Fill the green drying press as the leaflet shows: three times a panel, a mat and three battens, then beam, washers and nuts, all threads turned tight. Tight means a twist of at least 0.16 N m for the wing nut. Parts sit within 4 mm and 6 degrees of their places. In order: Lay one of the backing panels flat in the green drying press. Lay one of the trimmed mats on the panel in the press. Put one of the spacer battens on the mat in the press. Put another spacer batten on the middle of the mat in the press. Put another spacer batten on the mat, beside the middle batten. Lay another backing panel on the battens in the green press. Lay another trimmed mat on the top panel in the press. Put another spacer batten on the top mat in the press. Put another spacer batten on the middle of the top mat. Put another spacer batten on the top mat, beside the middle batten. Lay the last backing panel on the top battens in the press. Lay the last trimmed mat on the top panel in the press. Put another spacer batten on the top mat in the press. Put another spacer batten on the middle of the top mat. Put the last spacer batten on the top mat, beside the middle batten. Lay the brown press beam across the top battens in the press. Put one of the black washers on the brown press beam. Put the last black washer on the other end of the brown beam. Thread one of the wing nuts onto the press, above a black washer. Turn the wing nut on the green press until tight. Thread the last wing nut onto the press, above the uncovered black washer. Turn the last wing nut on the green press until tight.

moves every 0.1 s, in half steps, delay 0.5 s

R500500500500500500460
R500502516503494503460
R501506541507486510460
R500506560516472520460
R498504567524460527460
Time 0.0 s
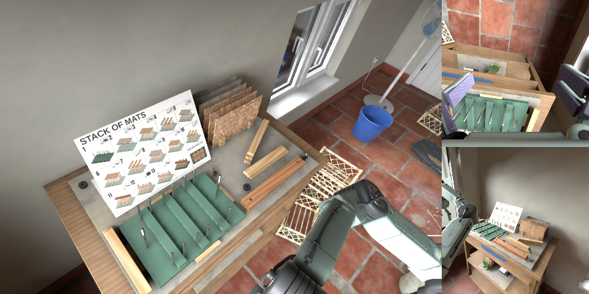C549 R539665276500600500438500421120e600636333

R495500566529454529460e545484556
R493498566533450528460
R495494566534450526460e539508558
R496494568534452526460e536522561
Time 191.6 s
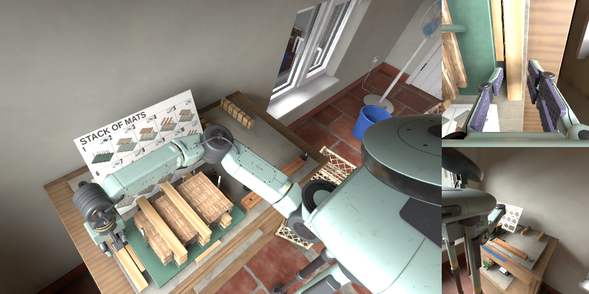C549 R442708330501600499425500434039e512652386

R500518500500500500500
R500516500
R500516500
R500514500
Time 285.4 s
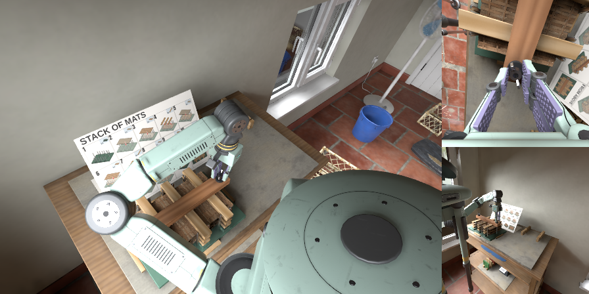C549 R520675377500600500417500555030e453649327

R500500500500452500500e502468477
R500500500500406500500
R500498500500386500500
R500500500500384500500
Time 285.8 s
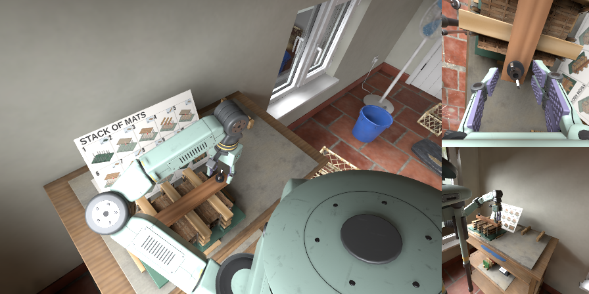C549 R520675377500600500416500555053e453649327

R499500502500382500500e509462473
R499500502500382500500e502490493
R500500500500380500500e497506503
R500500500500380500500e499500498
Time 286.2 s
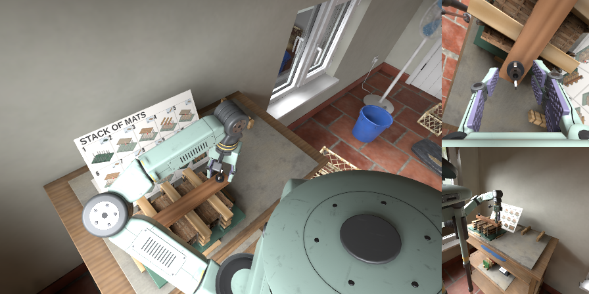C549 R520675377500600500401500511053e454639320

R500500500502380499500e500496494
R498500501500384500500e499498496
R498500501500382500500e497506503
R500500500500380500500e498504501
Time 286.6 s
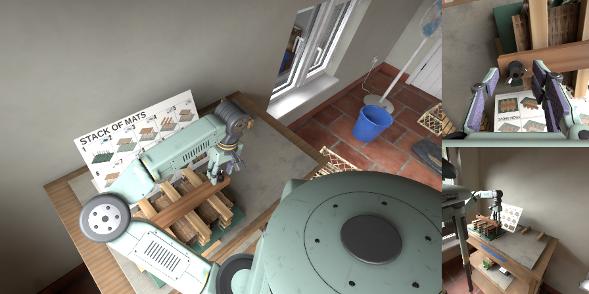C549 R520675377500600500428500430053e456635317

R499500498500382500500e499500498
R499500498500382500500e499500498
R500500500500382500500e501496498
R500500500500382500500e501496498
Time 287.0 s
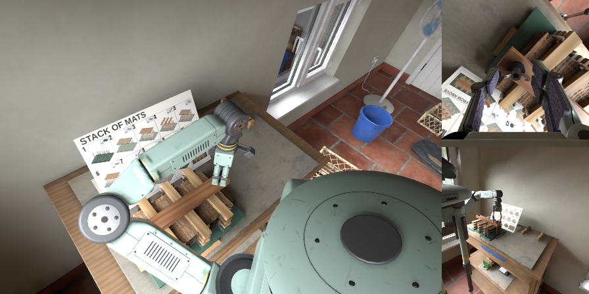C549 R520676377500600500509500400053e455634317

R499500498500380500500e498502501
R499500498500382500500e497506503
R502500499500380500500e499504502
R502500499500382500500e503494497
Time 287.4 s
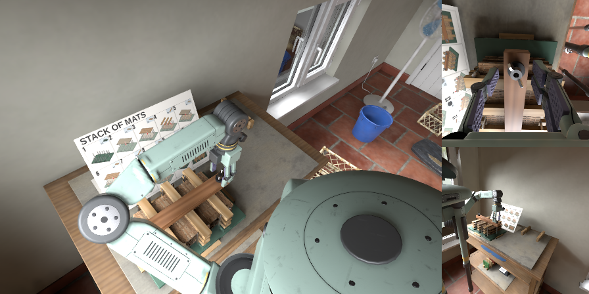C549 R520676377500600500589500454053e456634316

R502500499500382500500e503494495
R500500500500382500500e500500500
R500500500500382500500e497506505
R500500500500382500480e504488493
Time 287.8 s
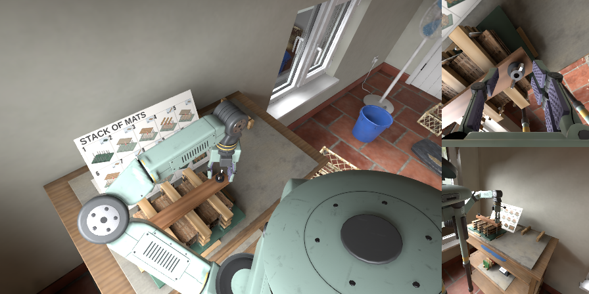C549 R520676377500600500591500541053e455634316

R502500499500382500500e507480488
R500498500500392500460e510476485
R501500502500428500460
R500500500500476500461
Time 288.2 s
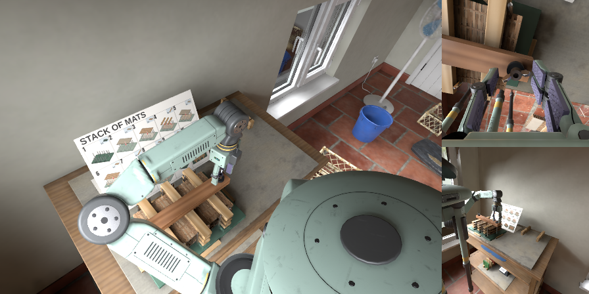C549 R520676377500600500537500593053e455634316

hold
hold
hold
hold
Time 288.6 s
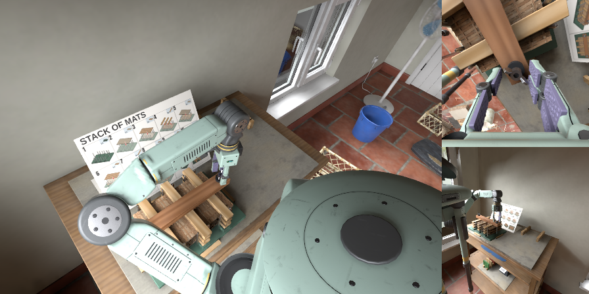C549 R520675377500600500457500590035e458629313

hold
R500500500500508500500
R499500498500550500500
R498500499500594500500e479558537
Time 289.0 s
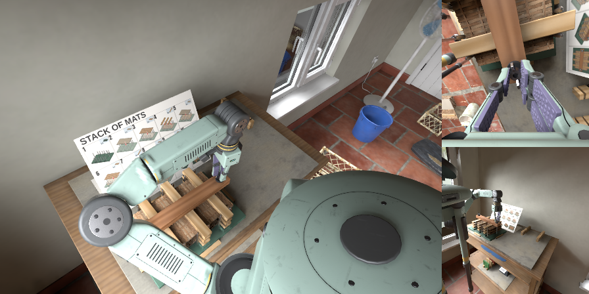C549 R520676377500600500453500588016e458629313

R498500499500616500500
R498500499500620500500
R498500501500620500500e493540527
R498500501500618500500e498510507
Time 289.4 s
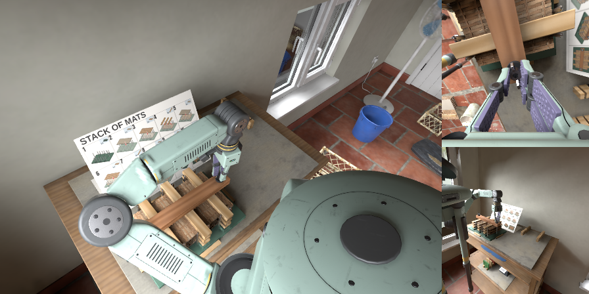C549 R520676377500600500467500594015e457631314

R498500501500620500500e500500500
R498500501500622500500e500500500
R498500501500622500500e501504502
R498500501500622500500e500500500
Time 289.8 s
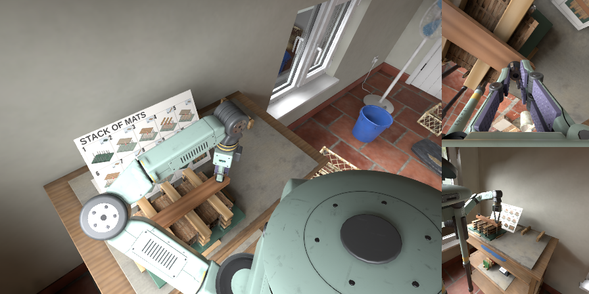C549 R520676377500600500552500586015e453643322

R498500501500618500500e501494498
R498500501500620500500e501500502
R499500502500620500500e498504501
R501500502500622500500e501500502
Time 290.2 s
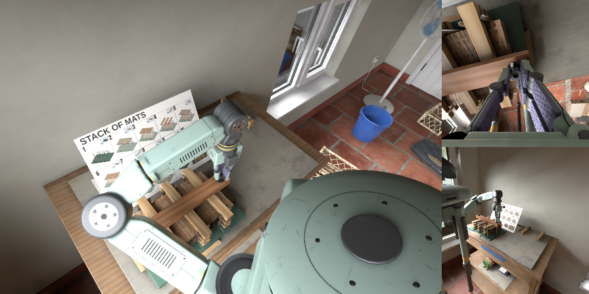C549 R520676377500600500599500512015e453644323

R501500502500618500500e500498500
R500500500500620500500e501494496
R500500500500622500500e501494496
R500500500500620500500e501502502
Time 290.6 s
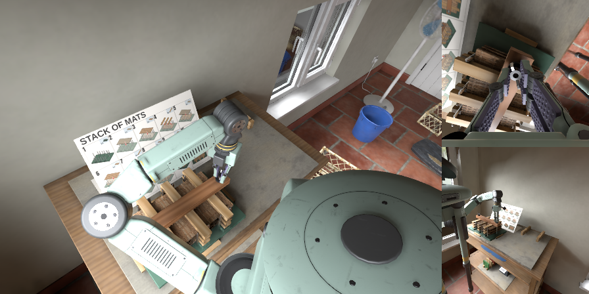C549 R520676377500600500579500439015e453644323

R500500500500620500500e499504502
R500500500500620500500e501496498
R500500500500622500500e499498498
R500500500500622500500e500500500
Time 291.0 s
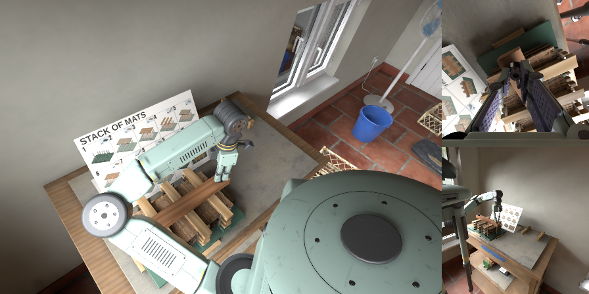C549 R520676377500600500502500400015e454643323

R500500500500622500500e499504502
R500500500500620500500e500500500
R499500498500622500500e497520511
R499500498500610500500e497530518
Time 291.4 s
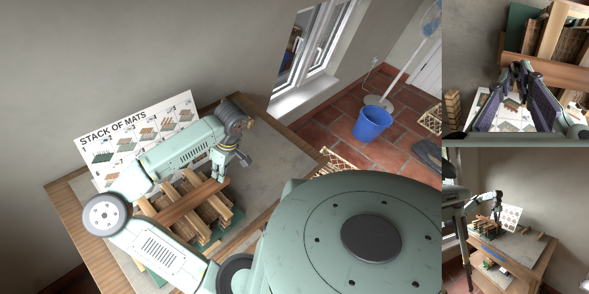C549 R520676377500600500423500436015e454643323

R499500498500568500500
R500500500500526500500e499504502
hold
hold
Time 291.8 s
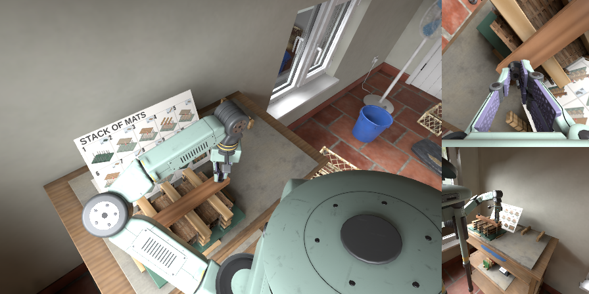C549 R520676377500600500405500532015e453645324

R500500500500498500538
hold
hold
hold
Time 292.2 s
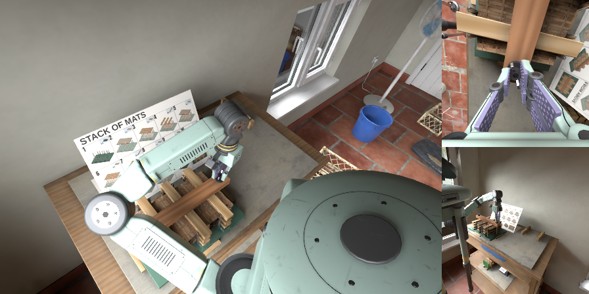C549 R520676377500600500420500559015e453647325

hold
hold
hold
hold
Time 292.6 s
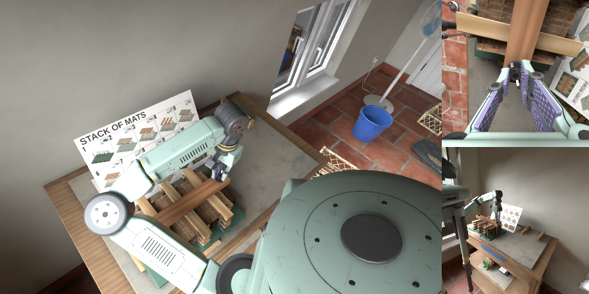C549 R520676377500600500419500559026e453647325

R500498500500494500500
R500498500500454500500
R500500500500412500500
R500500500500392500500e509442458
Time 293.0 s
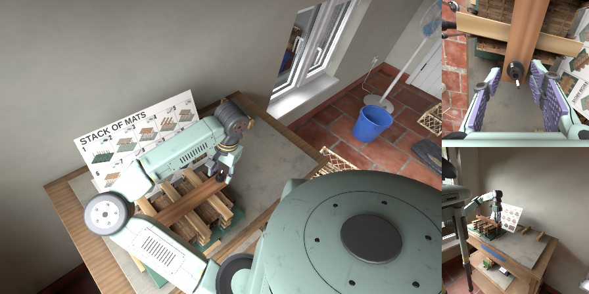C549 R520676377500600500419500559054e453647325

R500500500499390498500
R498500501499388498500e506470478
R498500501500388500500e499496496
R501500502500390500500e497506503
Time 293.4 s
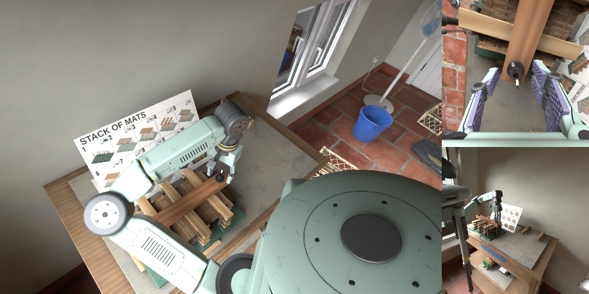C549 R520676377500600500408500538053e454642322

R501500502500390500500e499500498
R498500501500388500500e501496496
R498500499500388500500e499502498
R500500500500388500500e498504501
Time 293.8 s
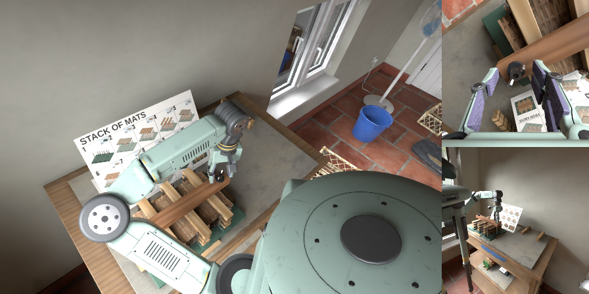C549 R520676377500600500414500448053e455635317

R500500500500390500500e500498500
R500500500500390500500e501496498
R499500498500388500500e500502500
R499500498500388500500e498504501
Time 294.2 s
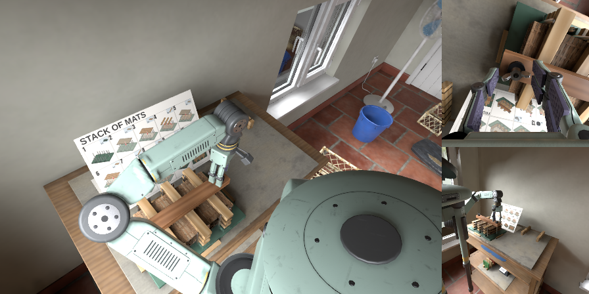C549 R520676377500600500470500405053e455635317

R500500500500390500500e499498498
R500500500500388500500e501496498
R500500500500390500500e500500500
R500500500500388500500e500500500
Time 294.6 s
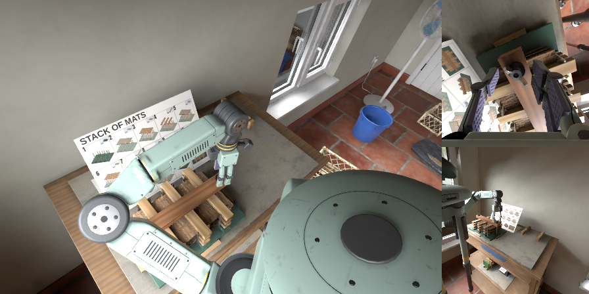C549 R520676377500600500551500414053e455635317

R500500500500390500500e501496498
R499500498500390500500e501496498
R499500498500388500500e501502502
R502500499500388500500e498510507
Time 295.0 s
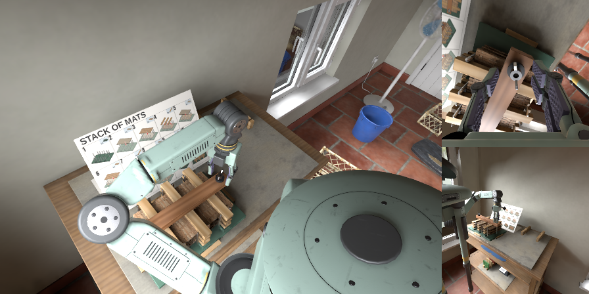C549 R520676377500600500598500480053e455634316

R502500499500390500500e498508507
R502500499500388500500e503492497
R500500500500390500480e503490495
R500500500500390500500e508478485
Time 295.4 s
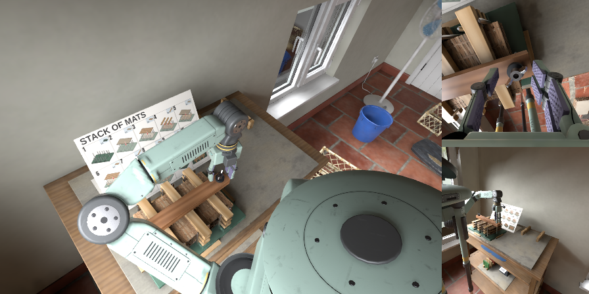C549 R520676377500600500574500567053e455634316

R500500500500396500460
R500498500500436500460
R500498500499476498460
R499500502499496498465
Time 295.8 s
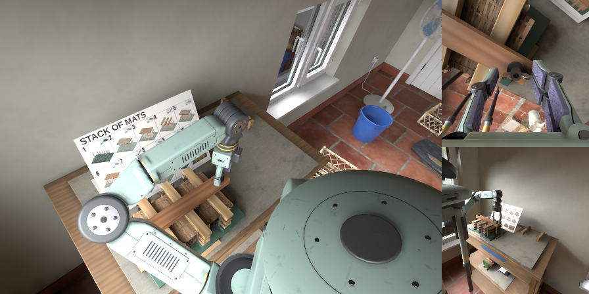C549 R520676377500600500501500600053e456634316

R499500498
R501500496
hold
hold
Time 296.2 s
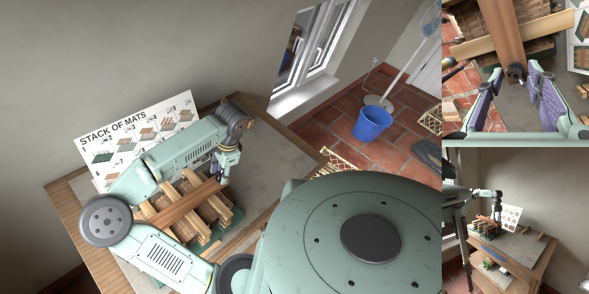C549 R520676377500600500453500588032e458627312

hold
hold
R500500500500508500500
R500500500500550500500e486532523
